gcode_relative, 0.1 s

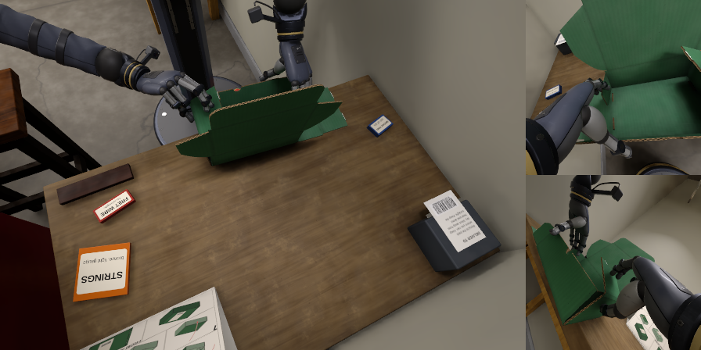R 435 -75 89, 70 40 -59, 33 55 76, 63, tips 15 8 124, 24 86 125, 6 86 125, -10 40 66, -21 39 60. L 446 127 62, 2 -34 -94, -97 -23 6, 96, tips 15 21 117, 21 -117 116, 3 -122 114, -13 -122 112, -28 -117 92. Base. Camera 844 -111 631, -35 19 -92, 39 92 5

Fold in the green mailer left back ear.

T1 G91 G1 X0.0 Y0.0 Z0.0 A0.0 B0.0 C0.0 S63.0
T2 M100 (index) -0.1 -2.2 0.1
